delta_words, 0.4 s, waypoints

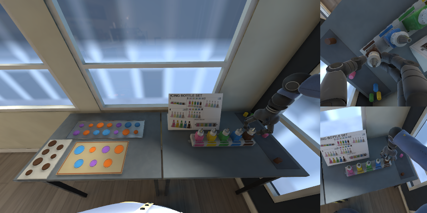R 626 601 435, 0 100 0, -74 0 67, 37, tips 0 -30 176, 15 29 178, -15 29 178. Base. Camera 1527, 0 66 75, 100 1 0

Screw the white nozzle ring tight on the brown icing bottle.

R right 1 away 2 ccw 45 close 1t500500500i500499499m500500500 B500500499
